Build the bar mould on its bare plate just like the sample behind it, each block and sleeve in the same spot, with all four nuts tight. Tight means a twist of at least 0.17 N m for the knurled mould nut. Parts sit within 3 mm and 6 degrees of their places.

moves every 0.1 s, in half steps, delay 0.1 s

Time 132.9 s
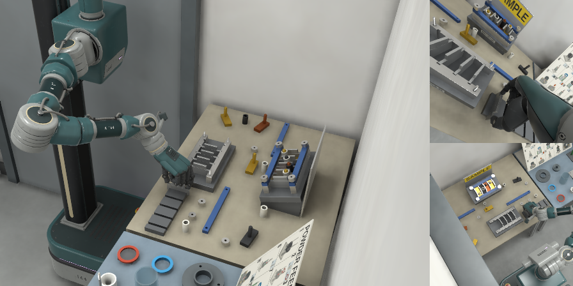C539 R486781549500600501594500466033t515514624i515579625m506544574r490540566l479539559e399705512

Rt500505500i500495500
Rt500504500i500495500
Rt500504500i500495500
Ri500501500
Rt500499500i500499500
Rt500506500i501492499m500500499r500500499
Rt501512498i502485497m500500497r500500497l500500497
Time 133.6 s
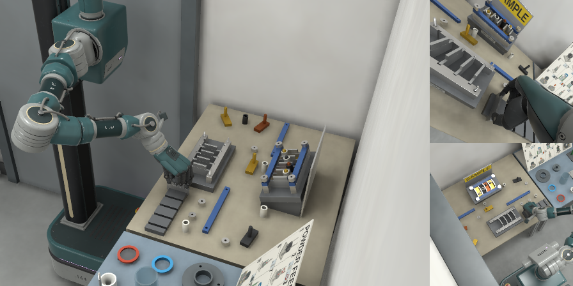C539 R486781549500600501594500466027t515518624i515576626m507544574r490540566l479539559e399705512

Rt501517497i502482496l501500497
Rm500500497r500500497
Rt501518496i502483496m500500497r500500497l501501498
Rm500500497l500500498
Rm500500497r500500497l500500498
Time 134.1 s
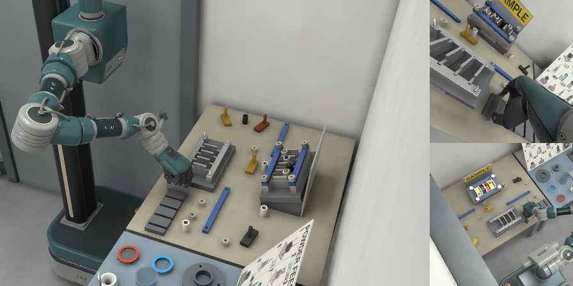C539 R486781549500600501594500466024t515520624i515573625m507544569r490540562l479540556e399705512

Rm500500497r500500497l500500498
R501494502
R499476503m500500497r500501497l500501498
R499452503
R500430506
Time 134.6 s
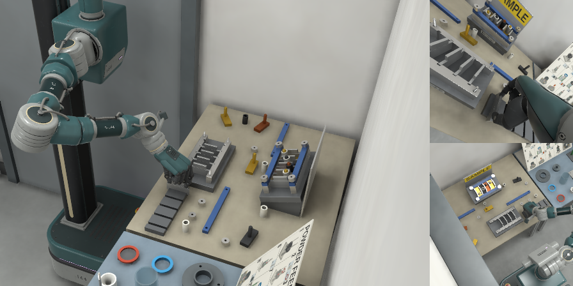C539 R486777549500600501594500466023t515520624i516573625m507544564r490541557l479541552e397704512

R507420514m500501498r499501499l500501499
R519424536e525470499
R532438561
R545462584t502517497r500502499
R552482598e625470517
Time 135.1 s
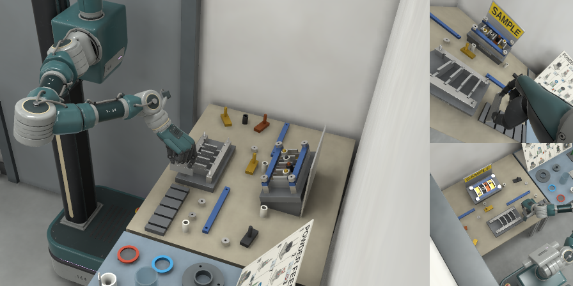C539 R492761560500600500594500466024t515520624i516573625m507545563r490542556l478542551e408697513

R554496604e636472530
R555496606e636476543
R552498605e629484552
R554498604e621490559
R553506600e609496563
